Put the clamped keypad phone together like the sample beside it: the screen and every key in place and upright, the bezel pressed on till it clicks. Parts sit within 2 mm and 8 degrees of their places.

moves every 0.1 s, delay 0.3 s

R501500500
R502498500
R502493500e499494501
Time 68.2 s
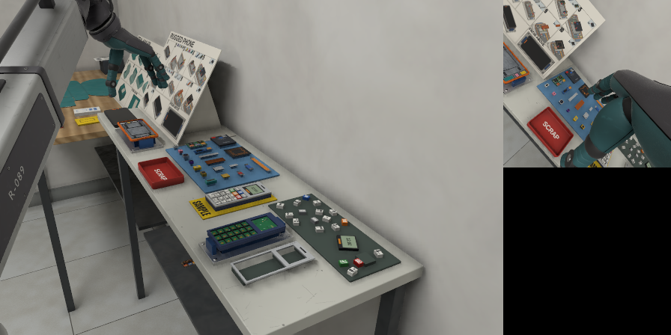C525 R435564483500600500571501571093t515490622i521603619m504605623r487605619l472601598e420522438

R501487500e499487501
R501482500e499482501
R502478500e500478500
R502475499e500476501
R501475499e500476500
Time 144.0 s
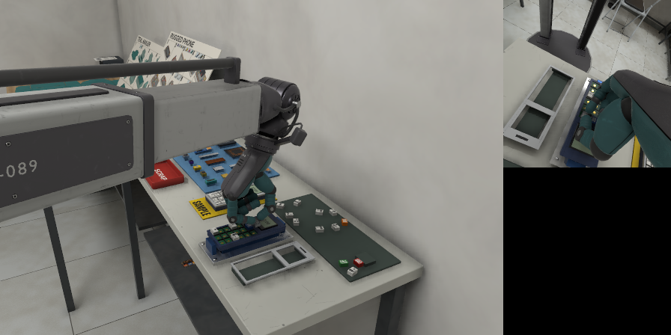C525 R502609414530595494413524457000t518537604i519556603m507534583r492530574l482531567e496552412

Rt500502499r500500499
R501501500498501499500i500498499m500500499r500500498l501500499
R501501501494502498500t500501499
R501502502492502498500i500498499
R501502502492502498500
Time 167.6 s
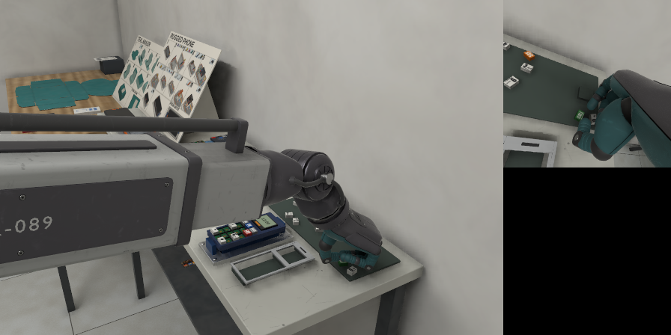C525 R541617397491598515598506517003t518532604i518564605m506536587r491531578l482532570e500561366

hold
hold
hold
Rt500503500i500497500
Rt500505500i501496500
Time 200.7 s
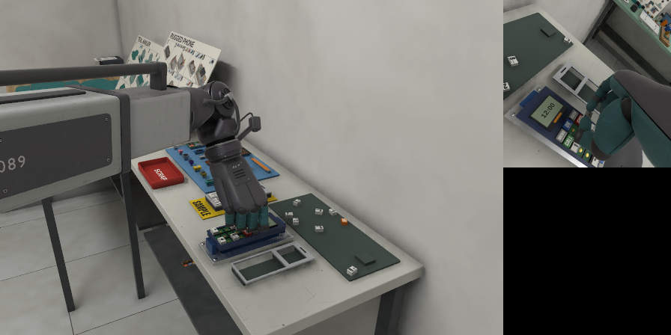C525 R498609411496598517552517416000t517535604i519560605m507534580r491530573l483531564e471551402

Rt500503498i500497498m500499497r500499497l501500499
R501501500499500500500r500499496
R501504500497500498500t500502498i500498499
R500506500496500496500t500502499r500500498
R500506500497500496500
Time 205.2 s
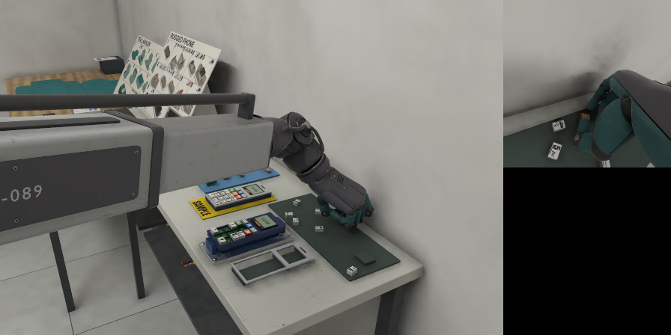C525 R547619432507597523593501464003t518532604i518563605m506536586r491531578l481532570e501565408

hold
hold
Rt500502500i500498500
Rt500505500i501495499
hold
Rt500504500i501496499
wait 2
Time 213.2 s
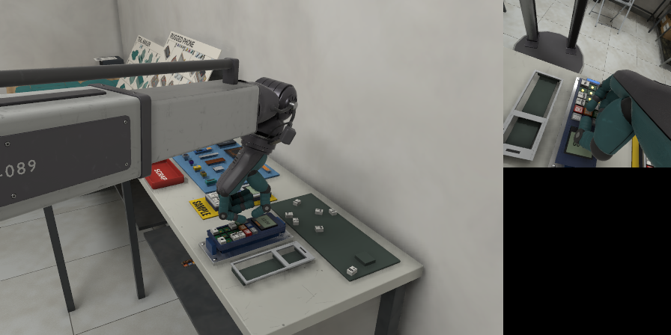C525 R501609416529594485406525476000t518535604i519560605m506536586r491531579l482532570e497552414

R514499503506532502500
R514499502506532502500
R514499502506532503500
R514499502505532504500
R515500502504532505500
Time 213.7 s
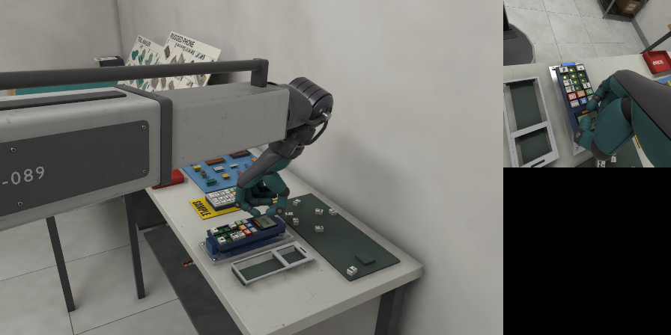C525 R507608418518597481411524538000t518535604i519560605m506536586r491531579l482532570e508550402

R515501502503532505500
R514501502502532505500
R514501502501532506500
R514502502500532507500
R515502502499533507500
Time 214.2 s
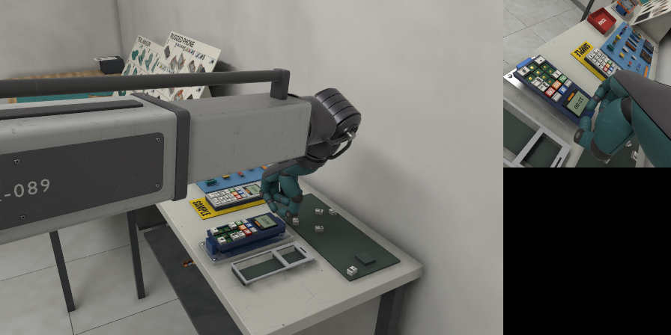C525 R514608419499598483448514584000t518535604i519560605m506536586r491531579l482532570e515551390

R514502502498533506500
R513502502498532505500
R513502502499532503500
R513503501500533501500
R512503501500533499500
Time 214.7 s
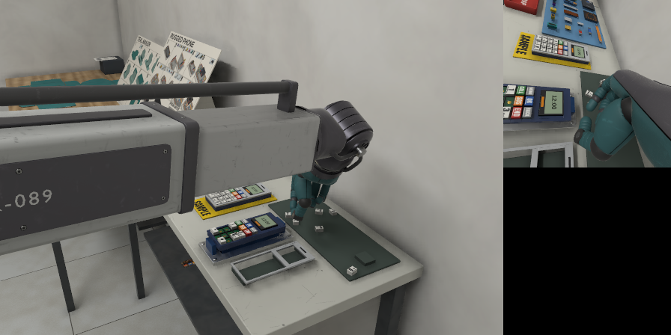C525 R521608421476597489507513599000t518535604i519560605m506536586r491531579l482532570e516553383

R512504501500532498500
R511505501500532499500
R510506501500532499500
R509507502500532498500
R508508502500531498500
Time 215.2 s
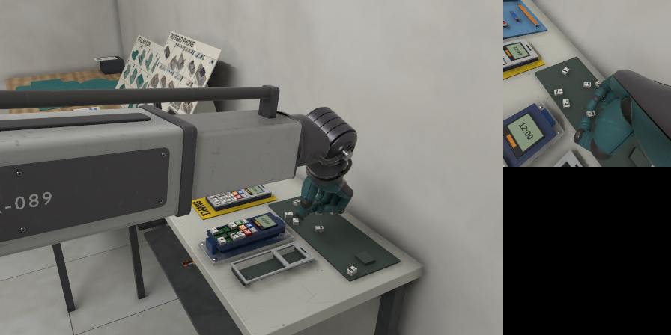C525 R528610422471596505563515576000t518535604i519560605m506536586r491531579l482532570e509554380

R507509501500528498500
R504511501500522499500
R503511500499515499500
R502507500499507499500
hold
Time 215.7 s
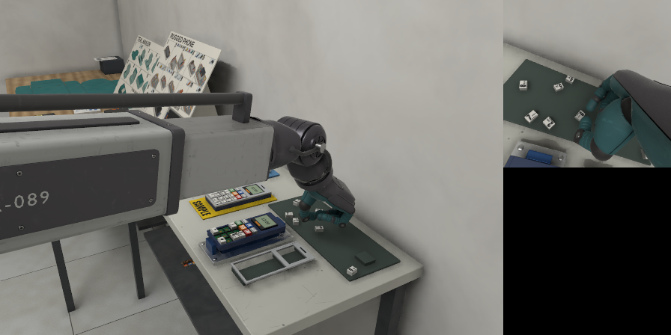C525 R533614423480596521595514528000t518535604i519560605m506536586r491531579l482532570e501558385

R500501500
hold
R501500500
hold
R501502502500501500500t500497500i499504500
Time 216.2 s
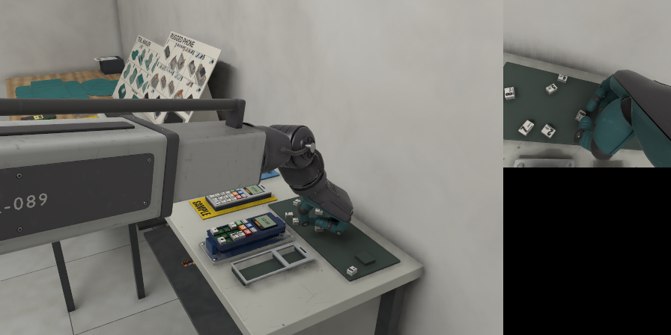C525 R534617424484596523598513514000t518535604i519560605m506536586r491531579l482532570e498561387

R500505505500502500500t500495501i499505501
R499507506t500495500
R500508503
R501506501i500501500
hold
Ri500501500
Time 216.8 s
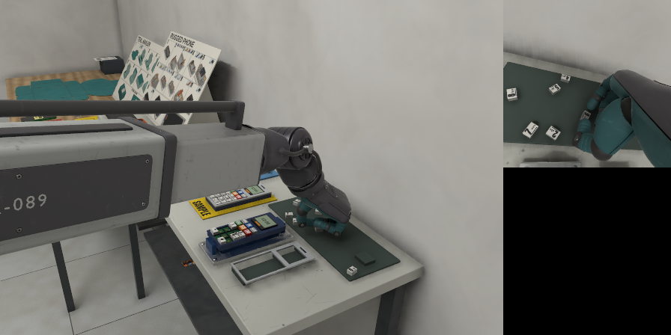C525 R533619425484596523598513513005t518530604i518565605m506536586r491531579l482532570e498562389

hold
Ri500501500
Rt500503500i500497499
Rt500505500i501495499
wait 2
Rt500502500
Rt500500499i500497499r500500499
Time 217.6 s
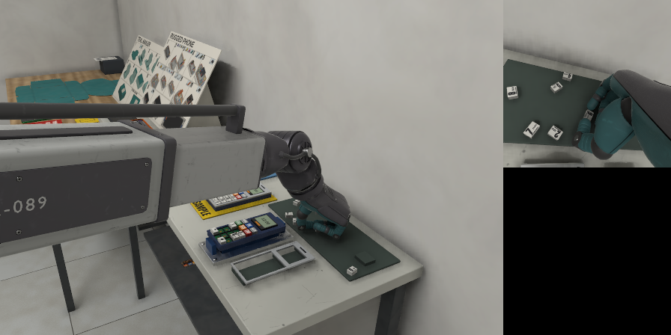C525 R534621426484596523598513513002t518532604i519562604m506536586r491531579l482532570e498563389

Rt500501498i500496498m500499498r500500497l501500498
Rt500502499i500495498m500499497r500499497l501500497
Rt500504498m500498496r500499496l501499497
Rt500505498i501495498m500498496r500499496l501499496
R500499500t500505498i501494498m500498496r500499496l501499496
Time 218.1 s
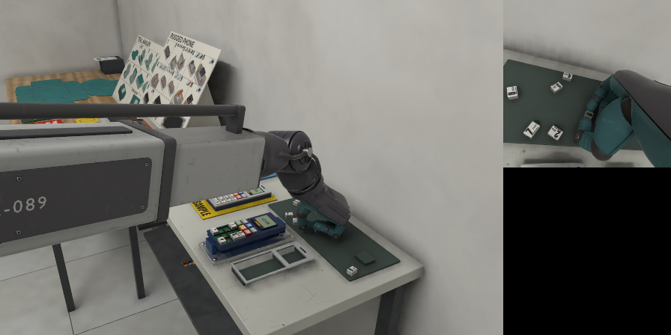C525 R534620426484596523598513513000t518534603i519559603m506535586r491531577l482532569e498563389

R500495500t500505497i501494497m500499496r500499496
R498488499499496500500i501495498m500499496r500499496l501500496
R495481497499489500500t500504497i501497499m500499496r500499496l501500496
R490480495498481500500t500502497m500499496r500499496
R484483493496474500500i500498499m500500497r500500497l500500499
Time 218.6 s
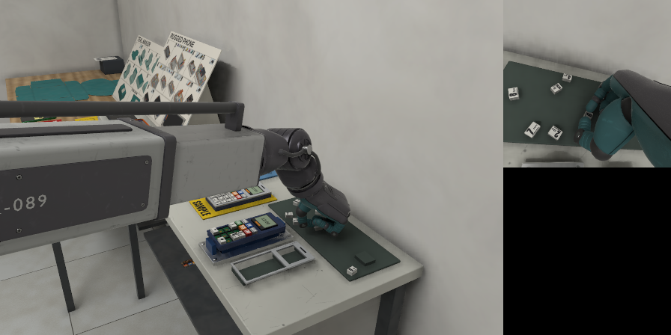C525 R533619426484596522598513514000t518535605i519558604m506533580r492529572l483531564e498562389

R480488491496469500500m500501499r500501498l500500502
R478491491497467499500t499501498i500499499m500501502r500501500l500500503
R477494491497467499500t499500499m500501504r500501502l500500504
R477496491496468499500m500501505r500501503l500501504
R476497490496468499500t500501498i500497499l500501504
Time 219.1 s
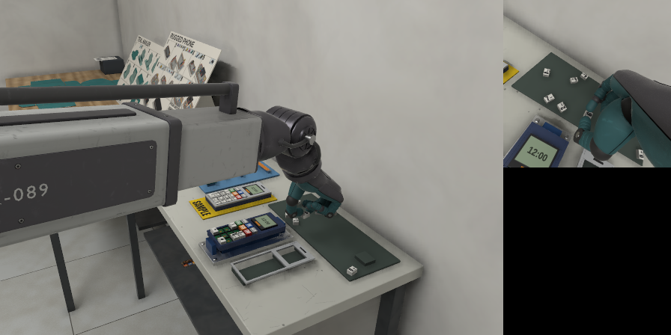C525 R524610422478597508582514555000t518535604i519559604m506533575r492529569l483531561e497554383

R475498490497467498500t500503498i500496499m500500501r500500499l501500501
R475499490498467498500t500504498m500500497r500499496l501500499
R475499490498468498500m500499496l501500497
R475500490498468497500t500502498m500499496r500499496
R475501490499468497500i501498499m500500498
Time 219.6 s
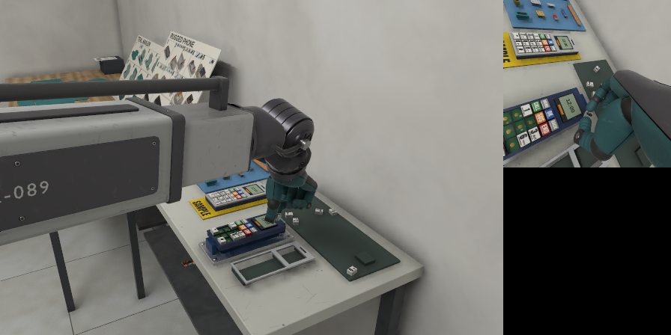C525 R511608416485598490535515592000t518534604i519559604m507534580r492530572l483531564e495551377

R475502490499468498500t500501498i500499499m500500501r499500500l500500502
R475503489499470498500t500500498m500501503r499501502l500500503
R478505490499475498500t500500499m500501504r499501503l500500504
R483507493500481499500m500501504r500501503l500501504
R490507495500488500500t500503499i501497499r500500501l501500502
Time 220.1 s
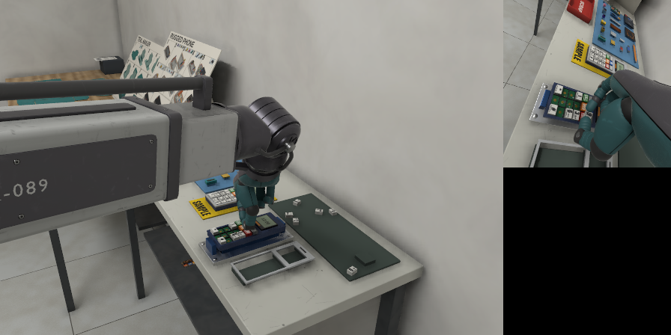C525 R497608410500599483477517596000t518535604i519559604m507533577r492529569l483531562e490550375

R496504498t500504498i501496498m500500498r500500497l501500499
Rm500499496r500499496l501500497
Rr500499496l501500497
Rt500502498i500497499r500500496
R501501499502501501500t500501498i500498500m500500501r500500499l501500501
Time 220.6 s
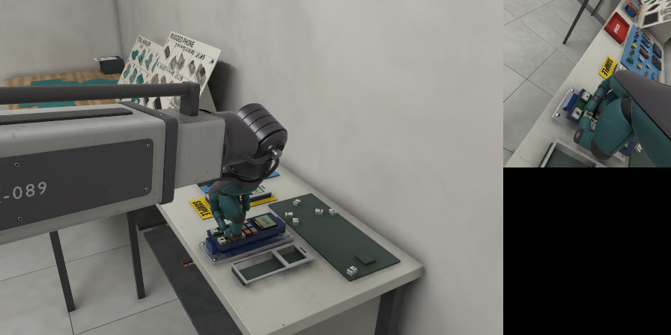C525 R490610407507598484454517587000t518535604i519559604m507534579r492530572l483531564e486552374

R502501499505501503500m500501503r500500501l500500503
R502501500507501504500m500501504r500500503l500500504
R501501500508502505500t499500499i500498499m500501504r499501503l500501504
R501502500506502504500m500501504r499501503l500501504
R501504500t500501501i500502500r500501503
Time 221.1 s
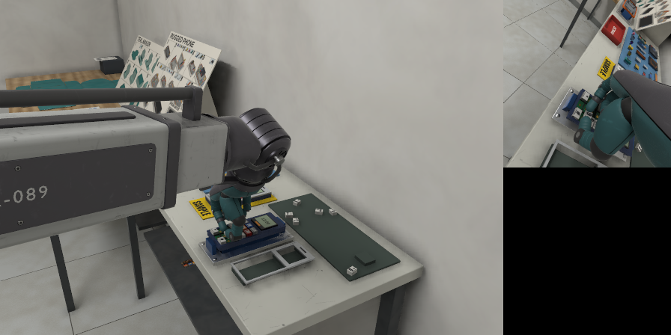C525 R490611407503599489455512589000t518535604i519559605m507534579r492529571l483531563e487553373

R500505500m499501503r500501503
R501504500m499501503r500501503l500501502
R501503499m500501503l500501502
R500502498m500501503l500501502
Rr500500501l500500503
